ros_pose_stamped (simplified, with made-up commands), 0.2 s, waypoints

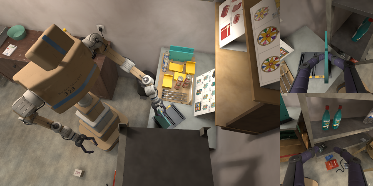R 334 -251 994, 85 11 -52, 17 -98 6, 40, tips 0 -29 146, 0 28 147. L 632 232 1078, 65 -20 -73, -32 -95 -2, 1, tips 0 9 145, 0 -9 146. Base. Camera 734 -193 2306, -26 35 -90, 82 57 -1
right_pose: {position: {x: 0.3341, y: -0.2513, z: 0.9940}, orientation: {x: -0.868, y: -0.087, z: -0.489, w: 0.016}}
right_gripper: {position: 0.0396}
right_thumb: {thumb_x: 0.0000, thumb_y: -0.0287, thumb_z: 0.1458}
right_index: {index_x: 0.0000, index_y: 0.0276, index_z: 0.1466}
left_pose: {position: {x: 0.6322, y: 0.2317, z: 1.0781}, orientation: {x: 0.918, y: -0.156, z: 0.361, w: 0.050}}
left_gripper: {position: 0.0009}
left_thumb: {thumb_x: 0.0000, thumb_y: 0.0090, thumb_z: 0.1454}
left_index: {index_x: 0.0000, index_y: -0.0086, index_z: 0.1458}
base: {forward: 0.0000, left: 0.0000, turn_left: 0.000}

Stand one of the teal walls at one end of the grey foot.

right_pose: {position: {x: 0.3338, y: -0.2511, z: 0.9942}, orientation: {x: -0.867, y: -0.088, z: -0.489, w: 0.016}}
right_gripper: {position: 0.0392}
right_thumb: {thumb_x: 0.0000, thumb_y: -0.0281, thumb_z: 0.1459}
right_index: {index_x: 0.0000, index_y: 0.0281, index_z: 0.1461}
left_pose: {position: {x: 0.6417, y: 0.2285, z: 1.0761}, orientation: {x: 0.918, y: -0.153, z: 0.361, w: 0.047}}
left_gripper: {position: 0.0000}
left_thumb: {thumb_x: 0.0000, thumb_y: -0.0183, thumb_z: 0.1290}
left_index: {index_x: 0.0000, index_y: 0.0314, index_z: 0.1168}
